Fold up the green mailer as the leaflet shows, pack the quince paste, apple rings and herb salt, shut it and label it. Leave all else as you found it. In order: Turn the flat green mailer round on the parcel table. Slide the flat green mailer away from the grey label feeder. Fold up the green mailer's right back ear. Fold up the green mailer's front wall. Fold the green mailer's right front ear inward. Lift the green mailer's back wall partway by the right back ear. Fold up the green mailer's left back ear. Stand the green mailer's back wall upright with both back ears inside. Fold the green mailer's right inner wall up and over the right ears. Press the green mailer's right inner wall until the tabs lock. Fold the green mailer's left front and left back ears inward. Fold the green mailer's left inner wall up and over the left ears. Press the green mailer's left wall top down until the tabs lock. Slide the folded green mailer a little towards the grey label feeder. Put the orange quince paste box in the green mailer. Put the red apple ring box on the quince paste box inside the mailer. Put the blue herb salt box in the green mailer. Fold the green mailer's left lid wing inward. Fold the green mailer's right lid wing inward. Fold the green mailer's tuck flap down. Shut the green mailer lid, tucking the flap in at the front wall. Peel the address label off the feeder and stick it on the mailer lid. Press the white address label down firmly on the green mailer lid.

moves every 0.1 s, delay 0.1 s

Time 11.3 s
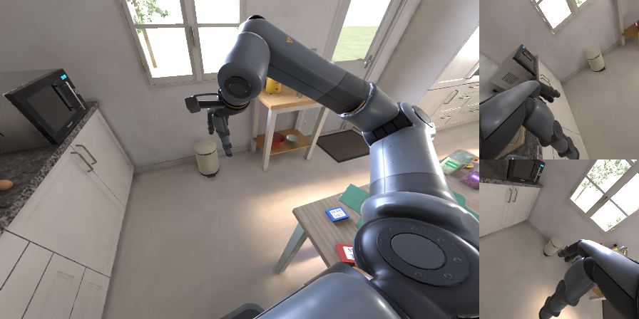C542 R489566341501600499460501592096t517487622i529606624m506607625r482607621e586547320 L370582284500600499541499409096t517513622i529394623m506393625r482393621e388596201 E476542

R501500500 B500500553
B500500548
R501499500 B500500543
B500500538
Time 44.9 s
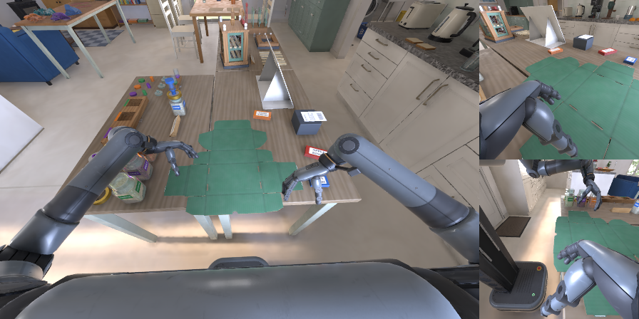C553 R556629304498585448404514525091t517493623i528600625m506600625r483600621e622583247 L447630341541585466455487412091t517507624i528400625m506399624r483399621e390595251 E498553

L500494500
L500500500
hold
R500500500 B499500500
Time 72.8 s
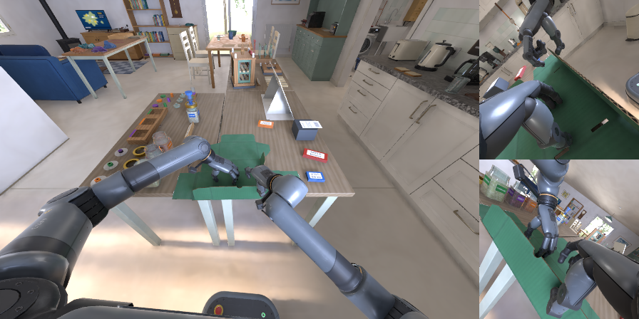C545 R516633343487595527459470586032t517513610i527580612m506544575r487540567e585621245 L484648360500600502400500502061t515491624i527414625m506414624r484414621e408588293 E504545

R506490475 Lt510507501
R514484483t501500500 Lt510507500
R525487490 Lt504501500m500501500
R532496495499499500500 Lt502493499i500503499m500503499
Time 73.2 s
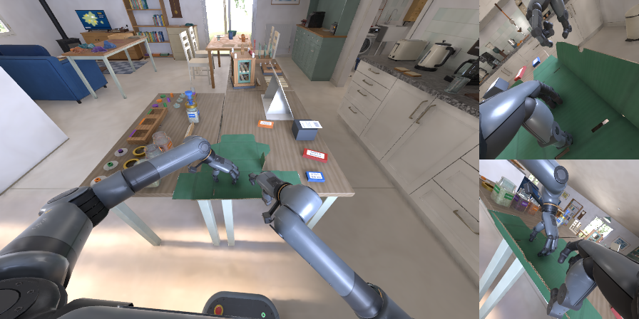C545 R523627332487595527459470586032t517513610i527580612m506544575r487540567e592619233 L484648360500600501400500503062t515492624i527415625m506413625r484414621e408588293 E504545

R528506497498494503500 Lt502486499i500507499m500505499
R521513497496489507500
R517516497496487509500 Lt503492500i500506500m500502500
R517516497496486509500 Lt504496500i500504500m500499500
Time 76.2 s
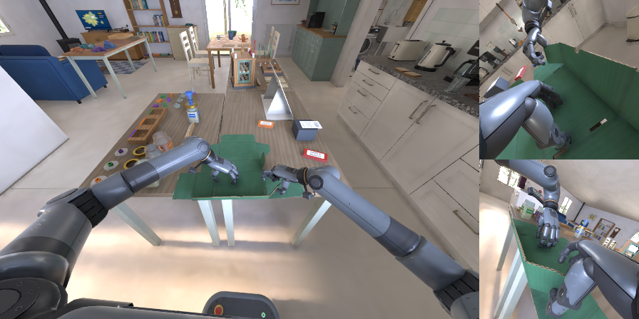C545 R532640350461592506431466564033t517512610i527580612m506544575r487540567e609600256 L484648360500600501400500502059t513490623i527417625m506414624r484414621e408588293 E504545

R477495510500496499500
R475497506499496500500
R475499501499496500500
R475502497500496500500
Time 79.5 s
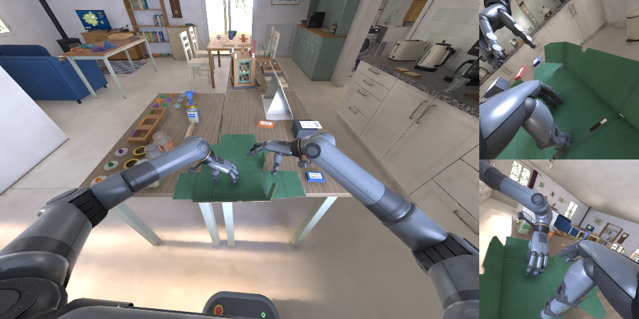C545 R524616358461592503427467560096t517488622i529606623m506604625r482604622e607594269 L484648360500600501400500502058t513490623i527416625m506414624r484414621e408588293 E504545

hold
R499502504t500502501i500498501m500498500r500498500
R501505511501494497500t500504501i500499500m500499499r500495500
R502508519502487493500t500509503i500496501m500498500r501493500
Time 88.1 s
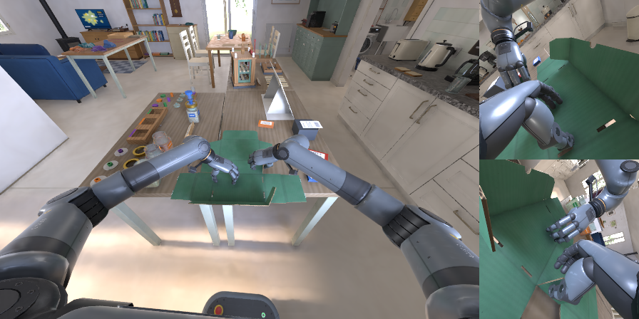C545 R525637373499592540400497503036t516520624i526572625m506573625r485573621e598590282 L484648360500600501400500502063t518494623i527415625m506414624r484414621e408588293 E504545

R500468498t500497500i500503500m500503500r500503500 L499504500t499498500
R500471499
R500484499i500502500
hold
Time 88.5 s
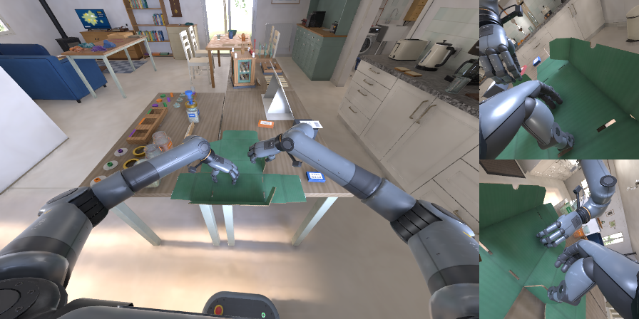C545 R525625372499592540400497503041t516518624i526575625m506576625r485576621e600586282 L484648360500600501400500502063t518494623i527415625m506414624r484414621e408588293 E504545

hold
hold
hold
hold
R501499500
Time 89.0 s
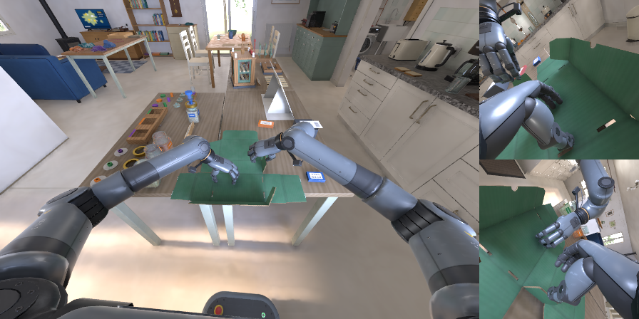C545 R525625372499592540400497503042t516518624i526576625m506576625r485576621e600586282 L484648359500600501400500502063t517494623i527415625m506414624r484414621e408588292 E504545

R501499499
hold
hold
R501501501499499500500i500499500
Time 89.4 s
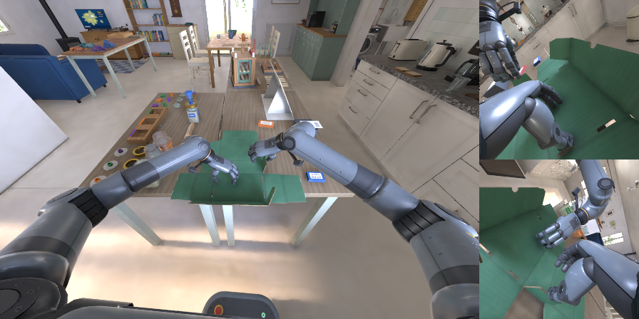C545 R526625371499592540400497503042t516518624i526576625m506576625r485576621e601586282 L484648360500600501400500502063t517494623i527415625m506414624r484414621e408588293 E504545

R504504505490499500500 L499500500
R507506509480499500500t500501500m500499500r500499500 L502497500
R508507510475498501500 L516496503499500499500
R507507508476498501500t500502500i500498500m500498500r500498500 L532497505t500501500i500499500
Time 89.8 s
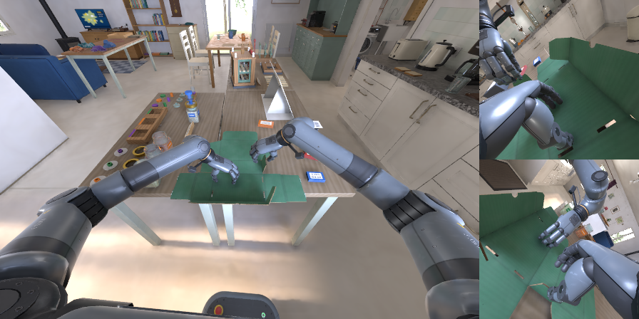C545 R528627373498599516400497502040t516518624i526575625m506575625r485575621e594582289 L487647360501600500400501502062t517492623i527415625m506414624r484414621e410588293 E504545

R505510506484499501500t501504500i500497500 L538500506499501499500t500501500
R503515505492499500500t500502500i500498500m500497500r500498500 L536502506499501498500
R502518504t500504499i500498499m500498499r500498500 L522507504499500499500
R500517504t501510498i500495499m500496499r501493500 L507513502
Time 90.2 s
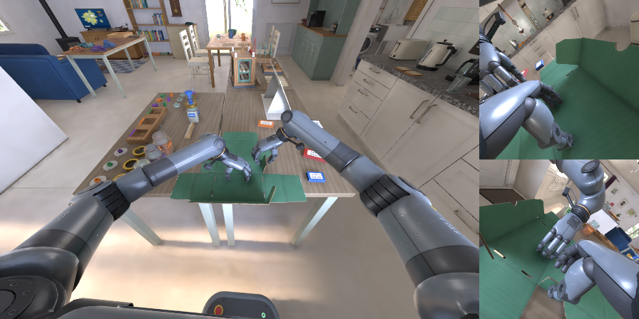C545 R529633375497600501400497501034t517521623i526572624m506572625r485573621e584580295 L500648362502600498400502502065t517495623i527414625m506414624r484414621e420589298 E504545

R499511502t500504500i500496500m500495500r500495500 L499516501t500497500
Rt500502501r500494500 L498519500
Rt499500501i500497501m500496500r500494500 L497520500t499495501
Rt500503500i500496500m500495500 Lt498494501
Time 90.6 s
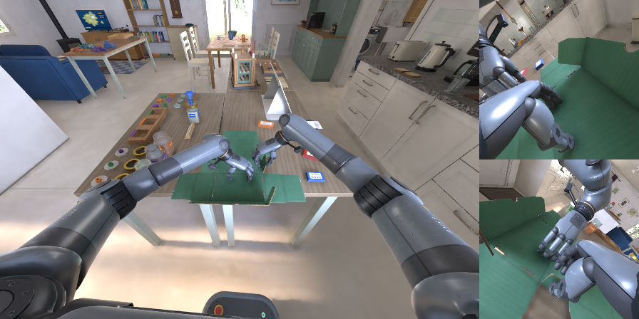C545 R529636376497600501400497501025t517526624i525568625m506567625r486565621e583581297 L501648364501600499400501502066t518497623i527414625m506414624r484414621e422590301 E504545

Rt500504500i500495500m500495500r501494500 Lt498493501m500499501
Rt500504500i500495500m500495500r501494500 Lt498491501
Rt500504500i500495500m500495500r501494500 Li500499500
Rt500504500i500495500m500495500r501494500 Lt498490501
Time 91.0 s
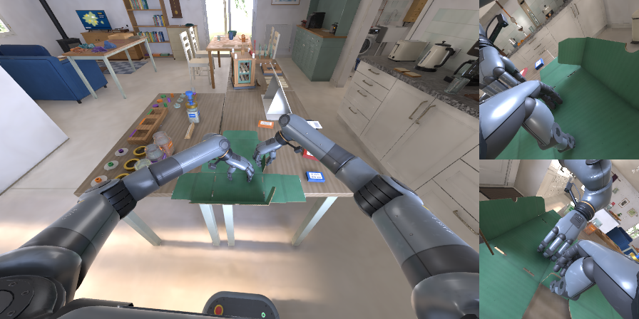C545 R530636376497600502400497501014t517531624i525562625m506561625r486558621e583581297 L501648364500600499400500502066t518497623i527414625m506414624r484414621e422589301 E504545

R501503505t500504500i500495500m500495500r501494500 Lt498489500
R501504506t500504500i500495500m500495500 Li500499500m500498501
R500503506t500505500i499495500m500495500 Lt497488500
Rt500505500i499494500m500495500 Lt497488500
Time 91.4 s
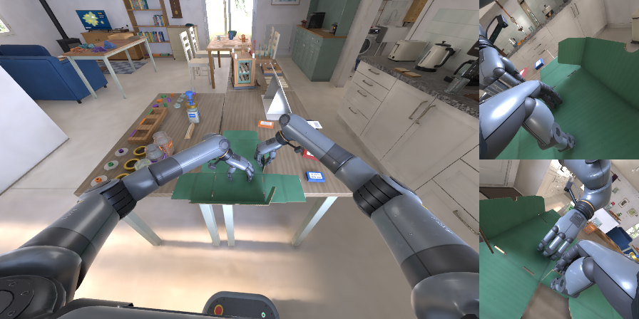C545 R530636377497600502400497501005t517534624i524556625m506556625r487553621e583581297 L501648364500600499400500502066t518496623i527414625m506414624r484414621e422589301 E504545

Rt500501500i500497500m500499500r500498499 Lt497487500m500499502
Rt501509497i500495498m500498499r500497499
Rt502518493i499492496m500496497r500496498 L498520500t497486500
R500503502500501499500t503523490i499490494m500495496
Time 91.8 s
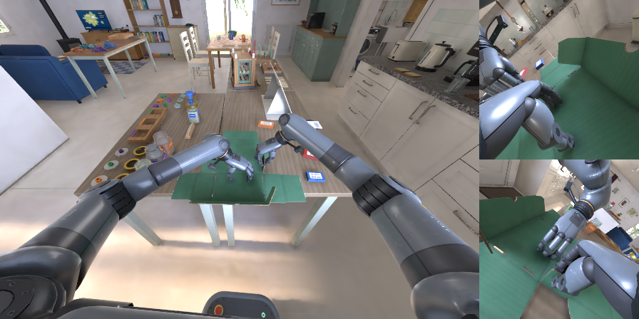C545 R530636377497600502400497501000t517537623i524553624m506553624r487552621e582581297 L501648364501600500400501502066t518496623i527414625m506413624r484414621e422590301 E504545

R499501498501502497500m500495497r500496498 Lt497485500
R497500492503503495500t503522491i499488495m500493497 Lt497484500
R497501489503504494500
R496503488503505494500e519501489 Lt496483500
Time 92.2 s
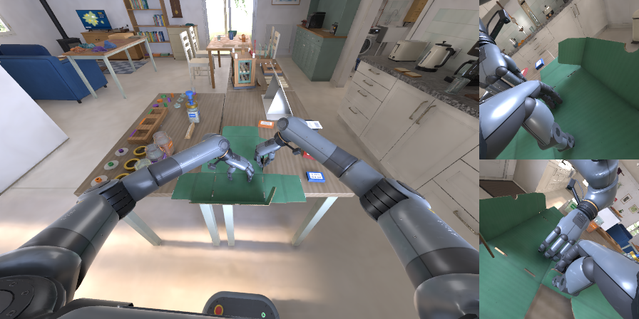C545 R529635374503600506400502504000t516538623i524552624m506552624r487552621e586582295 L501648364501600499400501502066t518496623i527414625m506413625r484414621e422590300 E504545

R497505488504505495500
R497506487504505497500 Lt496482500
R498508486505505499500
R499510486507504500500 Lt496482499m500500501
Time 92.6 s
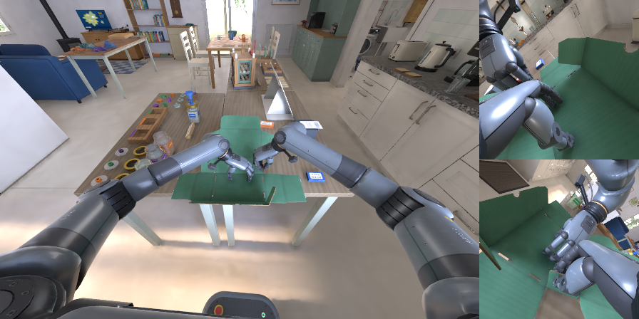C545 R528636368510598514401508512000t514538623i524552624m506552624r487552621e596584288 L501648364501600499400501502065t517495624i527414625m506413625r484414621e422589300 E504545

R500512486509503501500 Lt496481499
R501512488508502502500t507523491
R501510493 Lt496481499m500501501
R501508498500500501500
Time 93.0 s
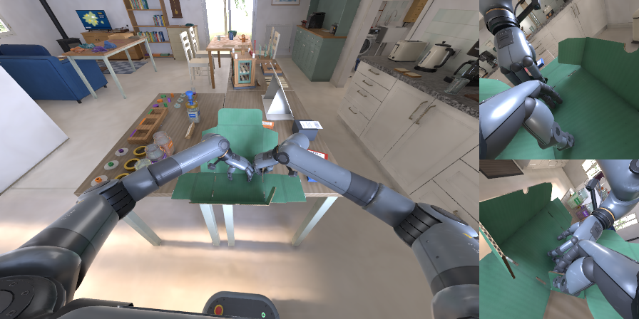C545 R527638364508596527401504515000t514538623i524552624m506552624r487552621e602588281 L501648364500600499400500501065t517495624i527414625m506413625r484414621e422590301 E504545

Lt496480499
Rt508523491m500494498 Lm500502501
R501506501 Lt496480498
R500506501t508519493i499492497m500496498r500497499 L498515500t496479498
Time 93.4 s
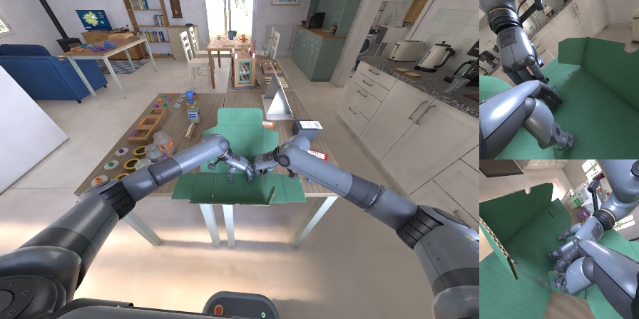C545 R527638364508596527401504515000t515538623i524552624m506552624r487552621e602588281 L501648364500600499400500501063t516493624i527414625m506413625r484414621e422589301 E504545

Rt508516494i499494497m500496498 L498508500m500502501
Rt507514496i500494498m500497499 L496504495t499485499
Rt506512496i500495498 L493502488t501493499m500503500
Rt505511496m500497499 L490503483t500501500e482500490
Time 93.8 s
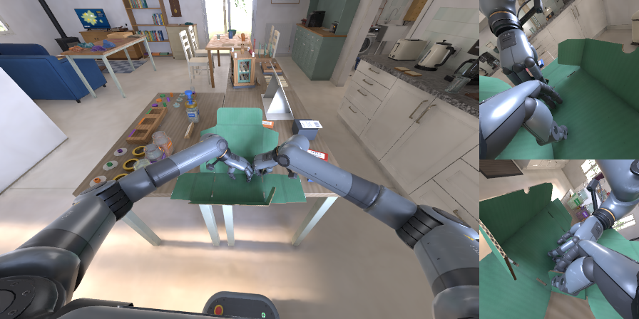C545 R526638362508596526401504515000t518538623i524553624m506553625r487552621e602587279 L499648360502600499400502502045t513475622i527414625m506414625r484414621e418590297 E504545

L490506483t501506501
Rt504510497i500496499r500498499 L493510489t501511502
Rt503510497 L496515495t502514502
R501508498501502500500 L497516497t503517502m500499500
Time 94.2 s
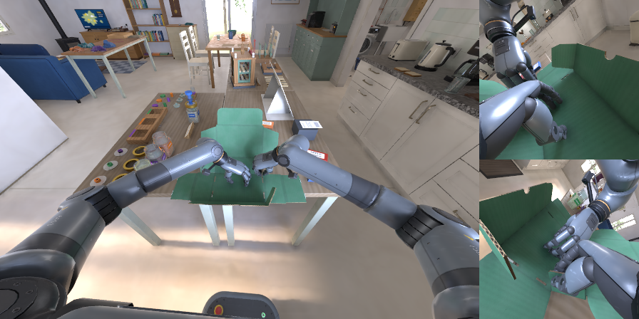C545 R527638363508596526401504515000t518537623i524552625m506553624r487552621e602588280 L498648357502600500400502502047t512478622i527414625m506415625r484414621e414590296 E504545

R500512495505504500500m500498499 Lt504519501
R500515493507504501500 L495517498t505519501
R501517493507502502500 Lt506519501
R501517494504501502500 Lt507518501
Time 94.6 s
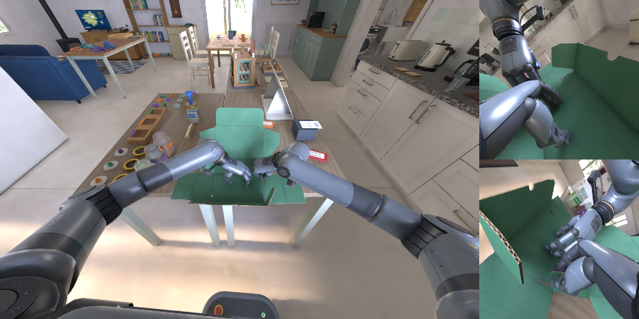C545 R526641361507593536402500519000t518537623i524552625m506553624r487553621e604591275 L498648357501600500400501503056t513487623i527414625m506414625r484414621e415590296 E504545

R502517496501500503500 Lt508518500
R502514498500500502500 Lt509518500
Rt501509497m500497499 Lt508517499
Lt507515499
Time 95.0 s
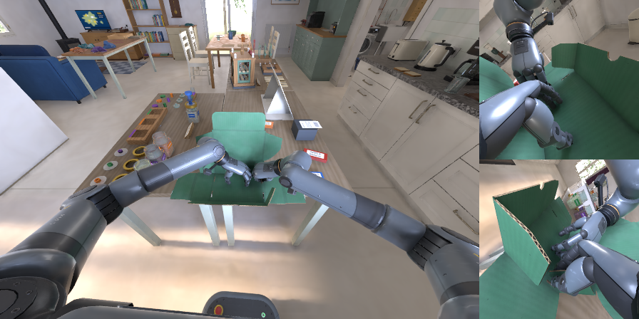C545 R526644359504592538402497519000t518538623i524553625m506553625r487553621e605593272 L498648357500600500400500503064t517494624i527414625m506414625r484414621e415590297 E504545

Lm500499499
Lt504509499
Lt503506499
Lt502505499
R500508502t501514495i499493497m500496498r500497499 Lt502503499i500501500
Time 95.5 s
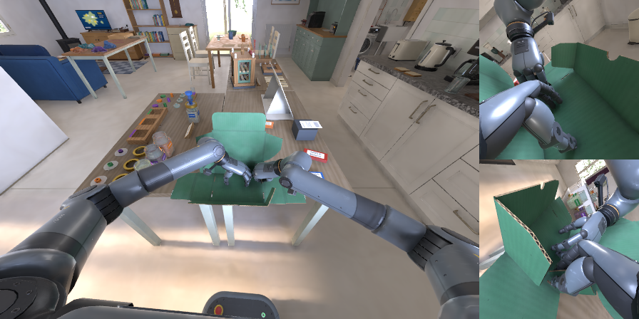C545 R526644359504592538402497519000t518538623i524553625m506553625r487553621e605593272 L498648357500600500400500503069t519499623i527413625m506413624r484414621e415590297 E504545

R500510501t502516494i499492496m500495497 Lt501502500m500500501
R501512500 Lt501501500
R501512500 Lt501500501
R500511501 Lt500499500
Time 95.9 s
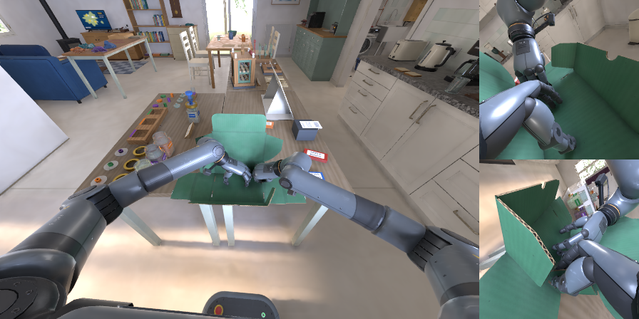C545 R526646358504592538402497519000t518538623i524553624m506552624r487552621e605594271 L498648357501600500400501503068t519498623i527414625m506413624r484414621e415590296 E504545

hold
R501508501 L496516498t500498500m500502500
Lt499497501
Lm500503500
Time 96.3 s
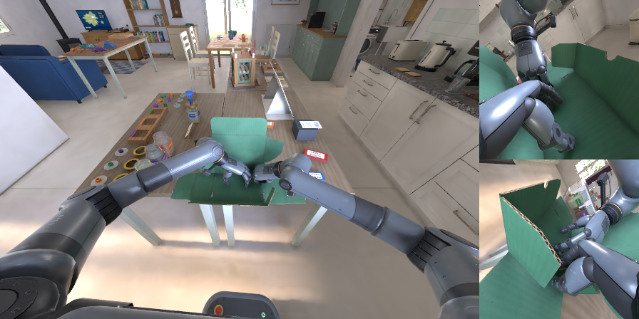C545 R526646358504592538402497519000t518538623i524553624m506552624r487552621e605594271 L498648357501600500400501502068t518497623i527414625m506412625r484414621e415590296 E504545

Lt499496501
R501506502t501516494i499491496r500497499 Lt499495501
R501501504496500500500t503527488i499485493m500492496r500496498 Lt499494501m500503500
R501494507494501500500t504534482i498480490m500490495r500494497
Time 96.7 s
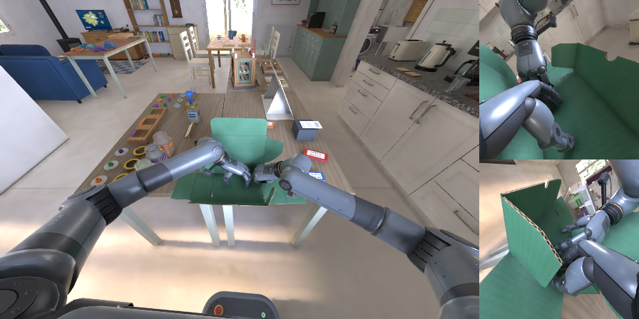C545 R526646358504593538402497519000t517538623i524553624m506552624r487552621e605594271 L498648357501600499400501502067t518497624i527414625m506413625r484414621e415590296 E504545

R501490511491501500500t505534482 Lt499493500
R502489514488500500500m500489494 Lt499492500
R502488517487500500500 Lt499491500
R501489519487500500500t504530485i499482491m500489494
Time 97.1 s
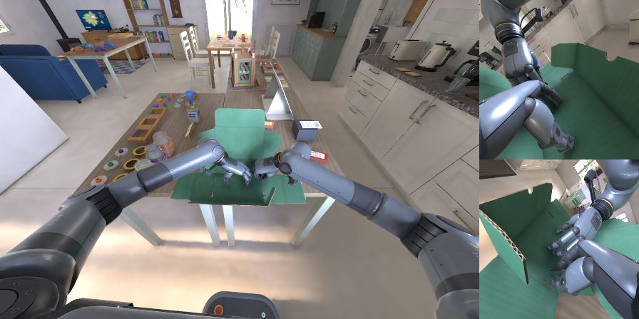C545 R527641362504598521402500519000t518540623i524553624m506553625r487553621e602589280 L498648357501600500400501502066t517496623i527414625m506413624r484414621e415590296 E504545

R501492515491501500500t501514495i499492497m500495498r500497499 Lt499490501
Rt500499500i500501500m500501500r500500499 Lm500503501
R501500505r500501500 Lt499489501
Rt500499500i500502500m500502500r500501499 Lt499489500
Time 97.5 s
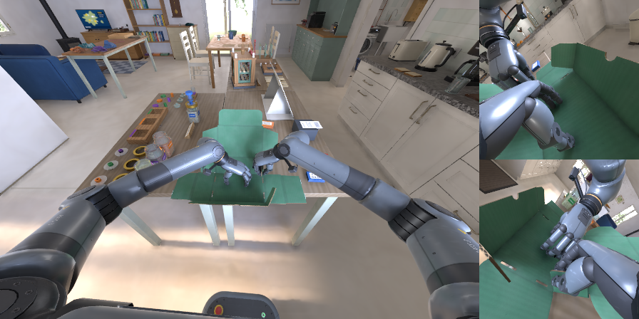C545 R527638364504599513402501520000t517537623i524554624m506554625r487554621e599586284 L498648357500600499400500502066t517496624i527414625m506413624r484414621e415590296 E504545

Rt500499500i500502500r500501500 Lt499488500
Rt500497500i500504500m500504500r500503500 Lt499487500
Rt500490500i501510500m500510499r499509500 L496517499
Rt500485500i501514500m500513499r499512499 Lt499486499
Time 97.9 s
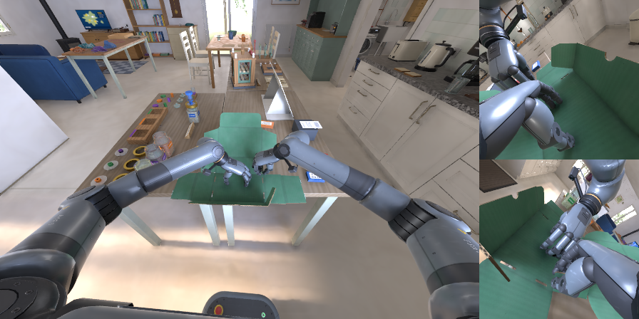C545 R527638364504599514402501520006t517535623i524557624m506557625r487557621e599586284 L498648357501600499400501502066t517496624i527414625m506413625r484414621e415590296 E504545

R500502503t500489500m500511500 Lm500504500
Rt500495500i501507500r499507500 Lt498486499
Lm500505500
Rt500501500i500501500 Lt498485500
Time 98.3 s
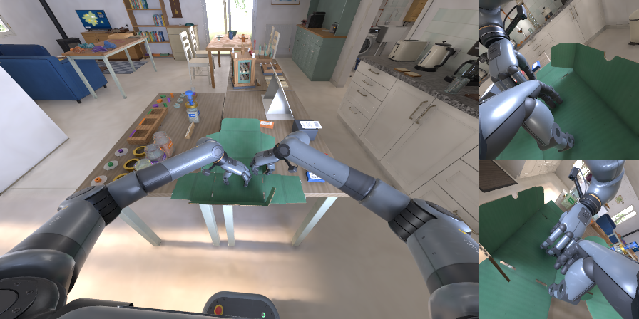C545 R527638365504599514402501520031t517523623i526570624m506570625r485570621e599586284 L497648357501600500400501502065t517495623i527414625m506412625r484414621e414590296 E504545

R500494502t500498500i500503500m500503500r500504500 Lm500506500
R500483501t500499500i500501500m500502500r500502500 Lt498485500
R500477500t500495501i500505501m500505500r500505500 Lt498484500m500506500
R500476500t500496500
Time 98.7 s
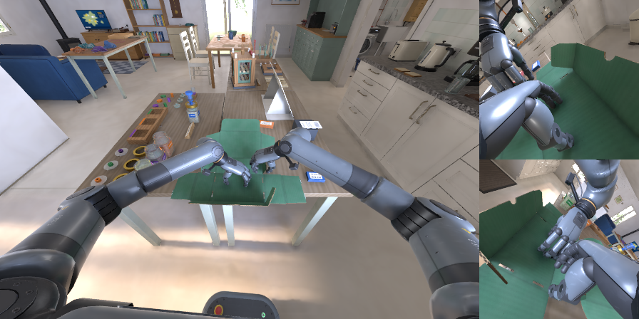C545 R527632364504599514402501520035t517521623i526573625m506573625r485573621e601584284 L497648357501600499400501502064t517494623i527414625m506413624r484414621e414590296 E504545

R500483501i500503500
Lt499484500m500505501
hold
hold
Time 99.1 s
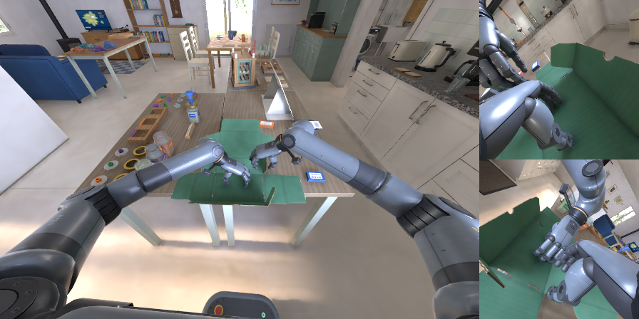C545 R527627363504599514402501520041t517518623i526576625m506576625r485576621e602582284 L497648357500600499400500502063t517494623i527414625m506414625r484414621e414590296 E504545

R501502503 L499517500
Lt499483500
L498513500
R500503503 L495501500m500504500
L489488500m500503500
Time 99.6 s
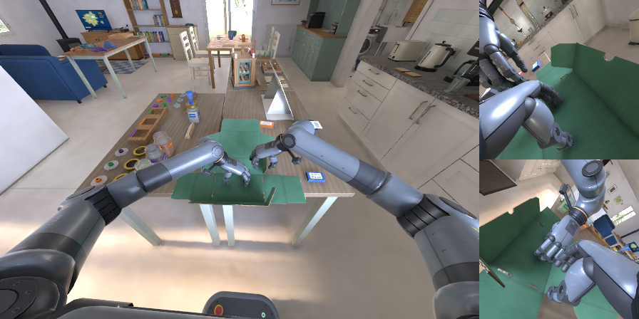C545 R527627363504599514402501520041t517518623i526576625m506576625r485576621e602582284 L497648357500600499400501502061t516492624i527414625m506415625r484414621e414590296 E504545

L479474502498498498500m500499500
R496498496501498500500t500496500i500504500m500504500r500504500 L470469502497492500500t501509500m500496500
R485494486505493502500t500494500i501505500m500506500r500505500e504499496 L469478505493484503500t501514500
R476493479509489503500t500497500i500503500m500503500r500503500 L471488509490477505500t501510500i500503500m500501500r500503500
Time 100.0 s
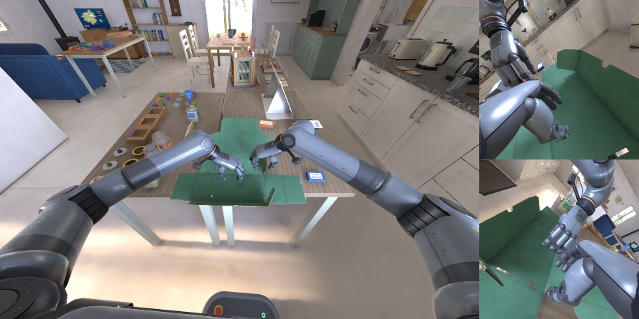C545 R526627362504599514402501519043t517517623i526577625m506577625r485577621e601582283 L489639356501600496400501497048t516479624i527414625m506416625r484414621e407586292 E504545

R474498480509488503500t500494500i501506500m500506500r499506500 L473493511489474506500t500507500i500501500m500499500r500500501
R474505485506491502500t500495500 L473494511488473506500i500499500r500499500
R476517492503495501500 L472493511489474506500r500499500
R477527498 L472493511489474507500i500499500
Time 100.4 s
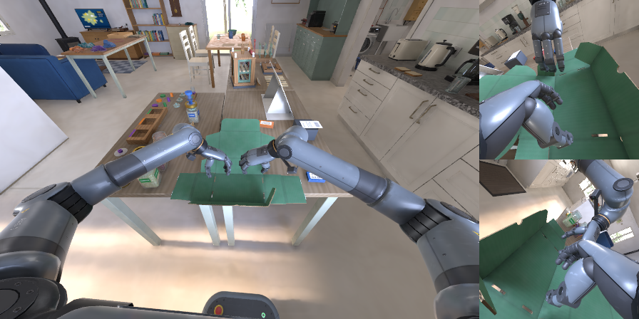C545 R514627355497597526400496503058t517510623i527584625m506584625r484584621e601586281 L475635360498597478410488457061t516492624i527415625m506414625r484414621e401581291 E504545

R480533500 L472493511489474507500
R484533500 L472493511489474506500e494487501
R492530500 L471494512489473506500
R498526500 L472496514489474506500
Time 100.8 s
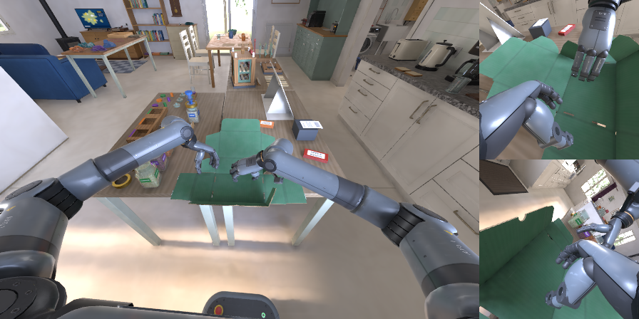C545 R506641354496597526400496502059t517509623i527585625m506585625r484585621e595592282 L463631365501592461435471430062t516492624i527414625m506414625r484414621e399576291 E504545

R500520499 L471500518489474506500i500501500m500501500
R501515500 L471504523489474506500
R501513501 L470505525489474506500
R501516500 L474505523490477506500
